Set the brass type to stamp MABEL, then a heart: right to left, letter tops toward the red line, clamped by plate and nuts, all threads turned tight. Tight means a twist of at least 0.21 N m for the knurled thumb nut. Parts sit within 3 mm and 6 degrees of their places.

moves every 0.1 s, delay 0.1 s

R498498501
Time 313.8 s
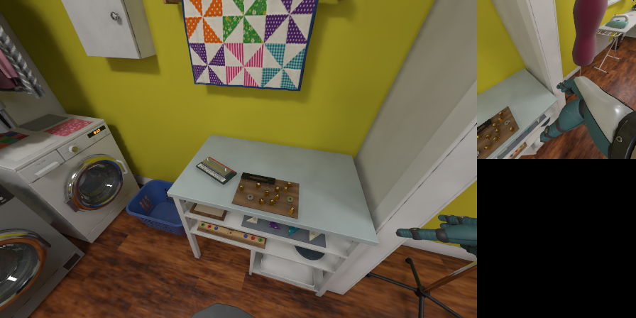C539 R595578302478574564597507525096t515488623i521606624m504606625r487607622l472604602e618583210 E525539

R498495501
R498488501e501487496
R498480501e500478495
R498473501e499472495
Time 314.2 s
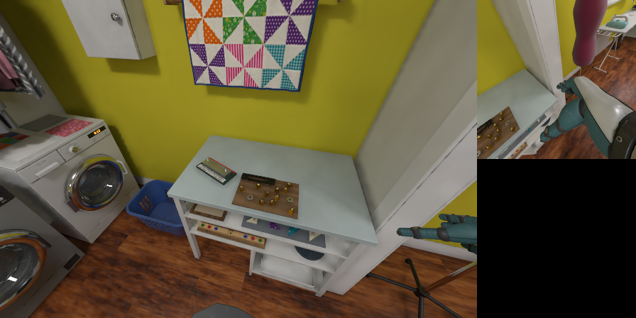C539 R595577302478574564597507525096t515488623i521606624m504606625r487607622l472604602e618584211 E525539

R498473501e500473497
R498473501e500475498
R499477501e500476496
R499484501e500478491
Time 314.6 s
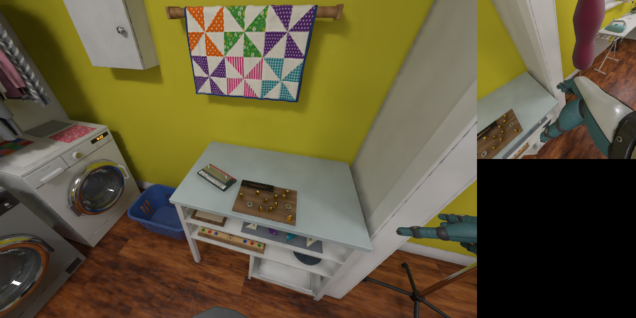C538 R595576303478574564597507525096t515488623i521606624m504606625r487607622l472604602e618584213 E525539

Re500485489
R498498501
hold
hold
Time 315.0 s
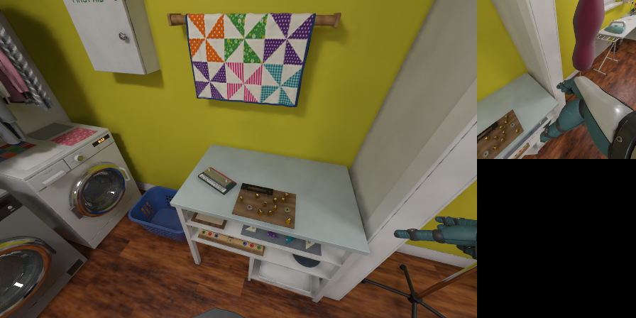C538 R595579303478574564597507525096t515488623i521606624m504606625r487607622l472604602e618584211 E525539

hold
hold
B501502501
B503508504
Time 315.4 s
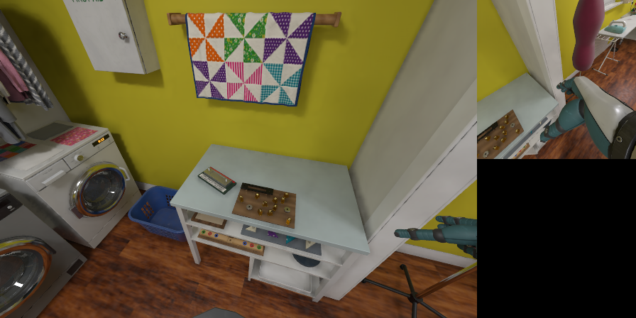C538 R595578303478574564597507525096t515488623i521606624m504606625r487607622l472604602e618584211 E525539

B506515508
B509523511
B511531515
B514538518
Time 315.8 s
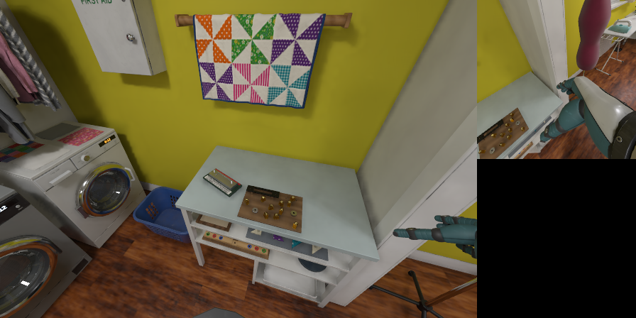C538 R594578304478573564597507525096t515488623i521606624m504606625r487607622l472604602e618585212 E525539

B516544522
B518549524
B519554527
B521559529
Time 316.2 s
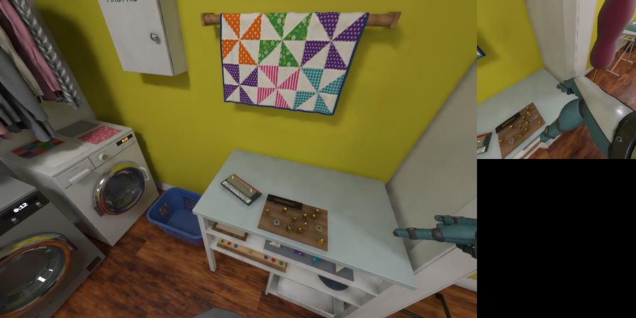C538 R595578303478574564597507525096t515488623i521606624m504606625r487607622l472604602e617585213 E525539

B522562531
B522564531
B523566532
B523566532
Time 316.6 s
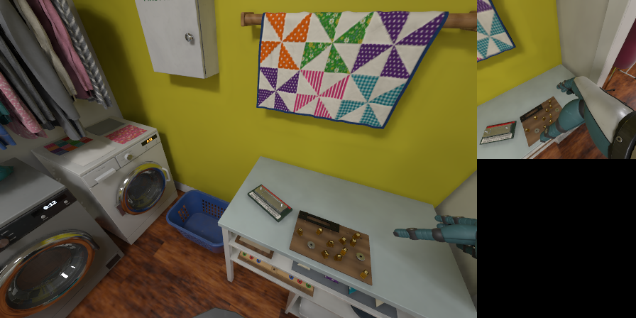C538 R595578303478574564597507525096t515488623i521606624m504606625r487607622l472604602e620585208 E525539

B523565532
B522564532
B522562531
B521560529
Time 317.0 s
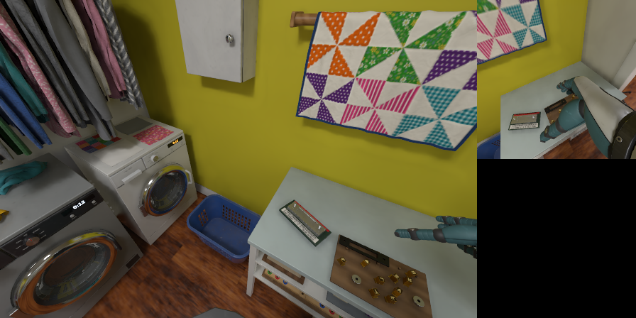C538 R595578303478574564597507525096t515488623i521606624m504606625r487607622l472604602e620584207 E525539

B520555527
B518550525
B516545523
B514540519
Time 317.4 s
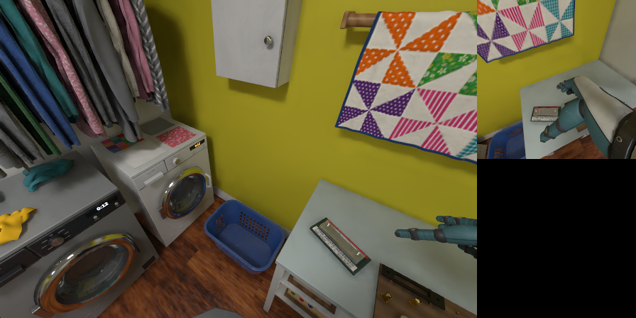C538 R596578303478574564597507525096t515488623i521606624m504606625r487607622l472604602e621584207 E525539

B512533516
B509525512
B507517509
B504510505
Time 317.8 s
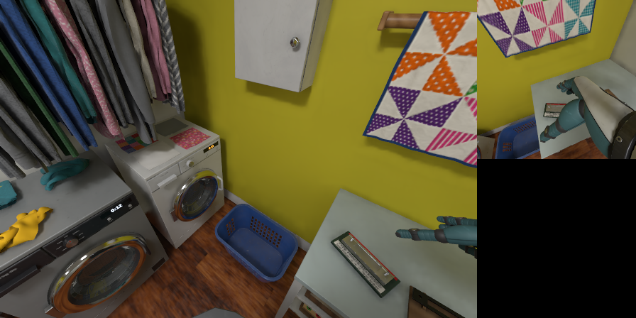C538 R596578303478574564597507525096t515488623i521606624m504606625r487607622l472604602e620583209 E525539

hold
hold
hold
hold
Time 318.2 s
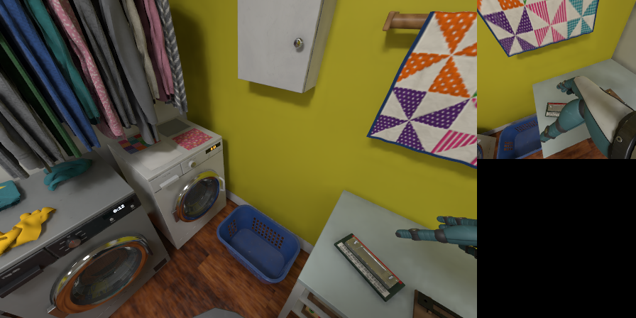C538 R596578303478574564597507525096t515488623i521606624m504606625r487607622l472604602e618583210 E525539

hold
hold
hold
hold
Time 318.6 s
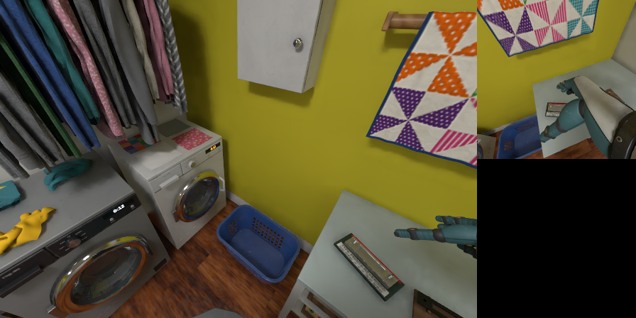C538 R595578303478574564597507525096t515488623i521606624m504606625r487607622l472604602e618585212 E525539

hold
E496500
E479500
E451500
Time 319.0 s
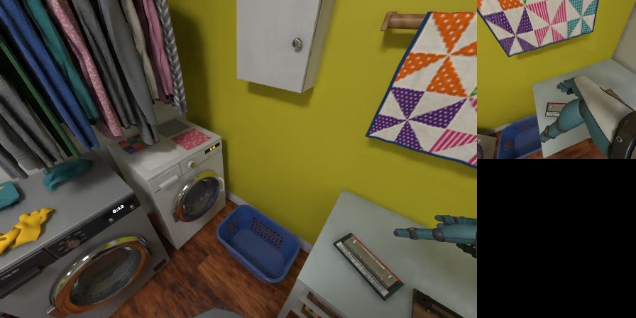C538 R595578304478574564596507526096t515488623i521606624m504606625r487607622l472604602e618584213 E524539

E418500
E388500
E365500
E352500
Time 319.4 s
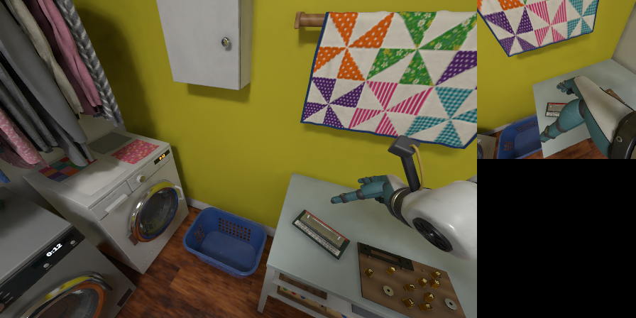C538 R563578332457574552581507558096t515488623i521606624m504606625r487607622l472604602e618584255 E504539

E349500
E357500
E374500
E401500
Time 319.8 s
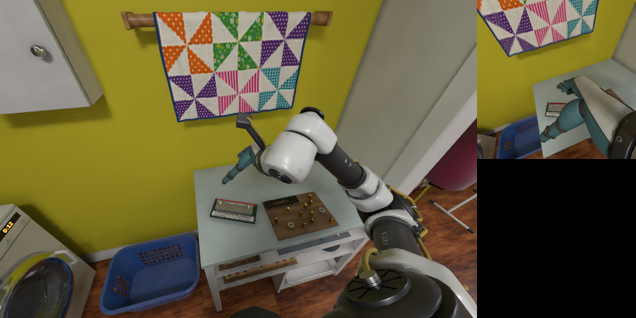C538 R491578349434574515530507595096t515488623i521606624m504606625r487607622l472604602e580584320 E467539

E436500
hold
hold
hold
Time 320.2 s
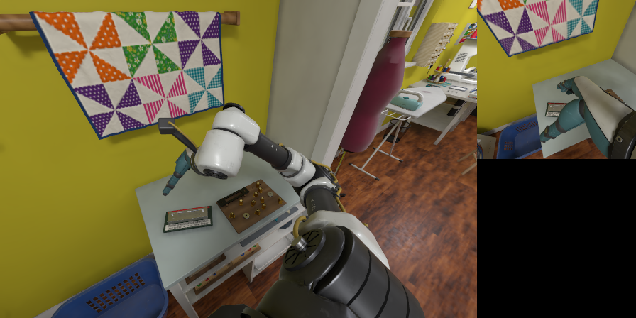C538 R458578342433574497502507600096t515488623i521606624m504606625r487607622l472604602e553584338 E451539

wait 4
Rm500498500
Ri498500500m500481499r500489501l500498501
Ri496500500m500456485r500458494l502476507
Ri495500500m502444462r502436467l506446496
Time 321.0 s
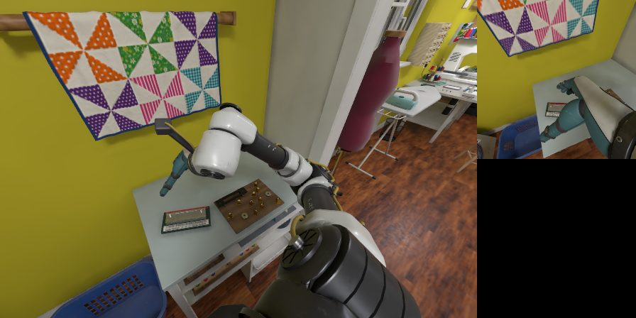C538 R457578341433574496502507600096t515488623i521606624m504605625r487606622l472604602e552584339 E450539

Rm502458456r503448447l507438468
Ri498500500m502482468r502476456l504462454
Rm501496486l502488462
Rm500499494l500500484
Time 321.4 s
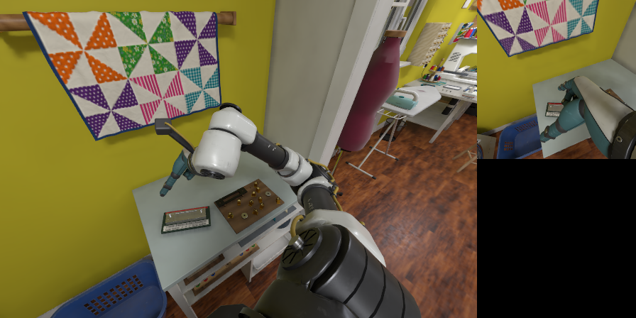C538 R457578341433574496502507600071t515488623i516604624m506544582r490539575l478538577e552584339 E450539

Rm500500496r500501495l501500494
Rm500500497r500500498
R497499498499500500500r500500498
R496500497498499501500r500500498
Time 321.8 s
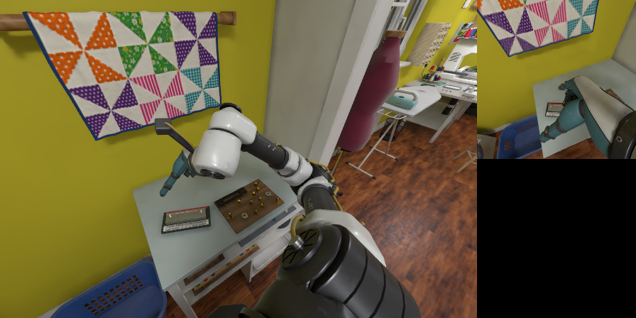C538 R457578341433574496502507600072t515488623i516605624m506544576r490540568l479539560e552584339 E450539

R495501497496499501500r500500498
R494502497494498501500
R491502496492498502500
R490503496490498503500
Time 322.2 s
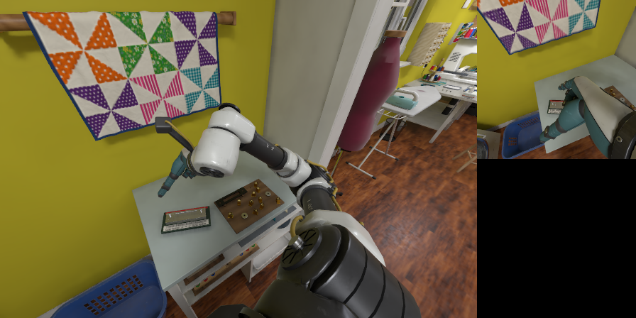C538 R456579340432572491500512599072t515488623i516605624m506544575r490540566l479539559e551585339 E450539

R489503495489497503500
R488503496487497504500
R486502495485497505500
R485502495483497506500
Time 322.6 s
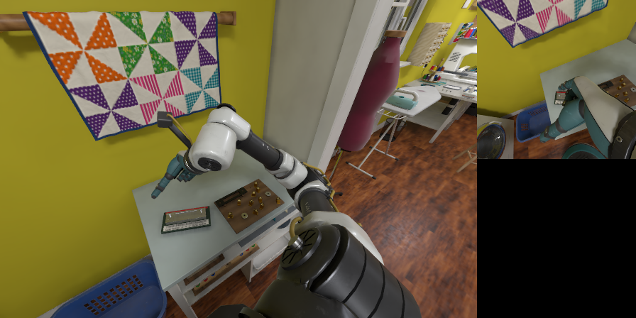C538 R452581339429567477495528596072t515488623i516605624m506544575r490540566l479539559e550588338 E450539

R485501495482497507500
R484500497480497508500
R483499498478498509500
R483497500476499510500
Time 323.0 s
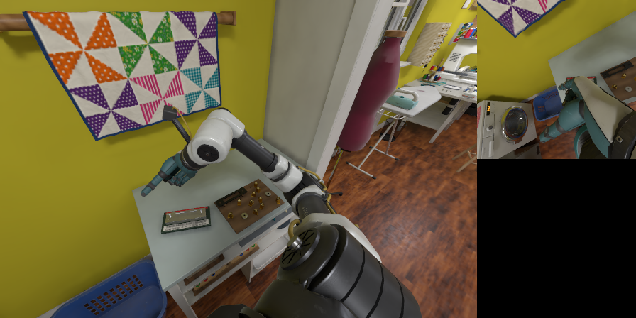C538 R446581337425551458487551585072t515488623i516605624m506544575r490540566l479539559e548592336 E450539

R483496503474500511500
R483495507473501512500
R484494512471503513500
R485494518470505514500
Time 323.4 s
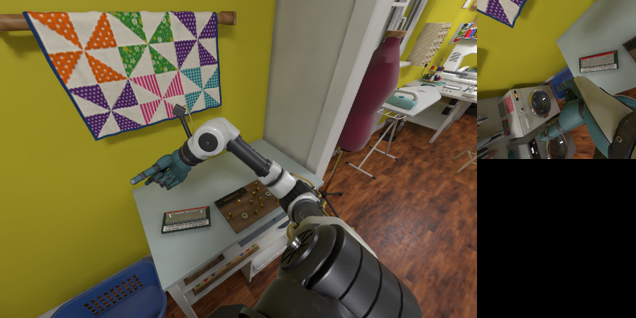C538 R439579338419520445477575562072t515488623i516605624m506544575r490540566l479539559e545597333 E450539

R487495524468507514500
R489498532466509515500
R491502539465511515500
R494509547464514515500
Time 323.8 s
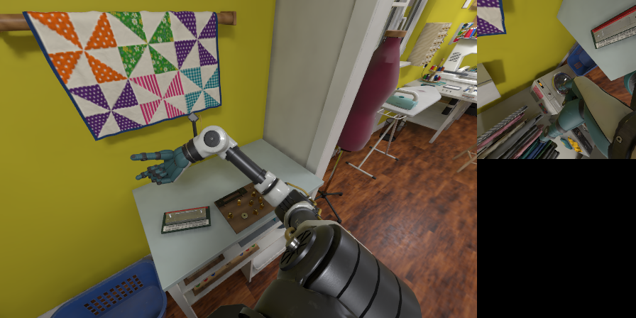C538 R433576348414479453464590526072t515488623i516605624m506544575r490540566l479539559e542603329 E450539

R499517553463516514500
R504528560462519514500
R511540565461522513500
R518546570462527513500
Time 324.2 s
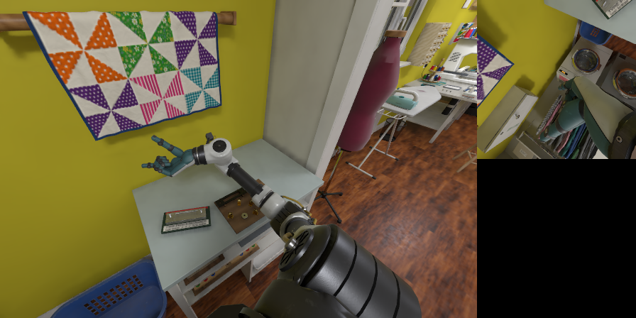C538 R433582372416446492447584489072t515488623i516605624m506544575r490540566l479539559e539610323 E450539

R524543568469530512500
R529538564475532510500
R533535558480532507500
R537532552482531504500
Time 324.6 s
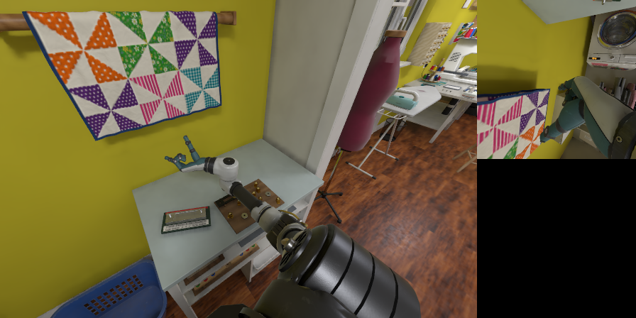C538 R443600403435442549426565479072t515488623i516605624m506544575r490540566l479539559e536615317 E450539

R537523545487530501500
R535508537492528498500
R533496531495526496500
R533489526497524495500
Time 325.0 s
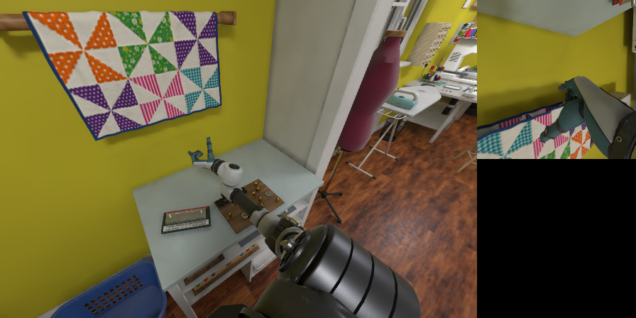C538 R458611422461453579420560497072t515488623i516605624m506544575r490540566l479539559e535616316 E450539

R533488522497523493500
R533489518496522492500
R534489514496522491500
R535489510495521490500
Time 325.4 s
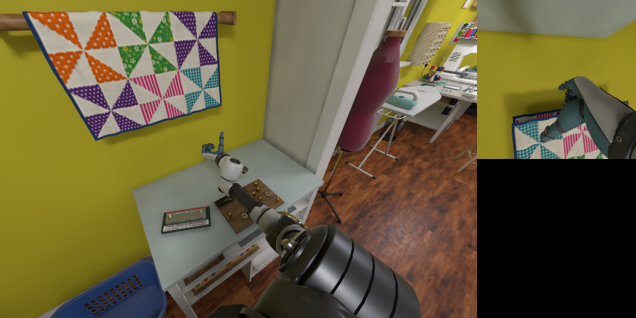C538 R475610435489461592429568520072t515488623i516605624m506544575r490540566l479539559e536615317 E450539

R534491506494520490500
R534493503492519490500
R532495499491518490500
R531495495490516490500
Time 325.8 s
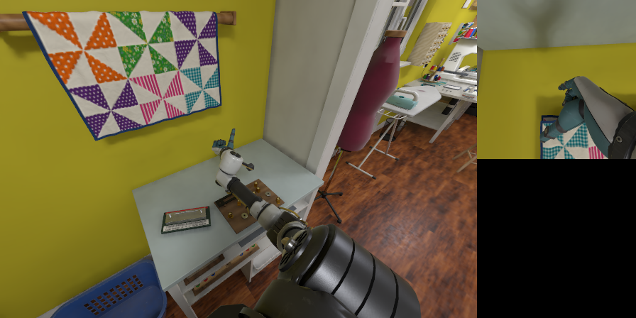C538 R488609438509469595445578530072t515488623i516605624m506544575r490540566l479539559e536613319 E450539

R530497492489515490500
R529499490488515491500
R529507491485515495500
R529521496480515503500
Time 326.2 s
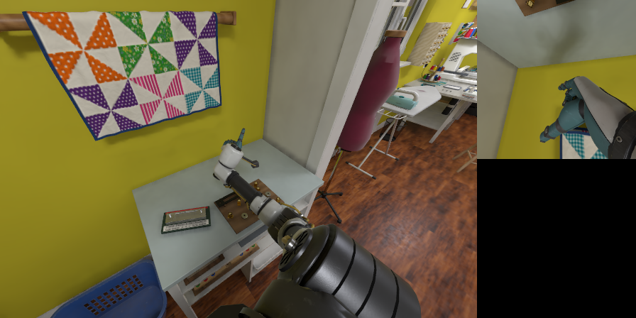C538 R504610436529483594466590526072t515488623i516605624m506544575r490540566l479539559e537612321 E450539

R525532503479515513500
R519536505480515519500
R515536503481515520500
R512532500483515520500
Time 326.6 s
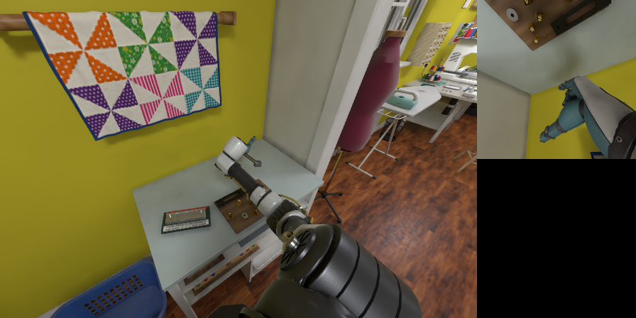C538 R515624436547515587456590508072t515488623i516606624m506544575r490540566l479539559e536608326 E450539

R510530497484515520500
R508525494484514519500
R506522492484514518500
R503519491486513517500
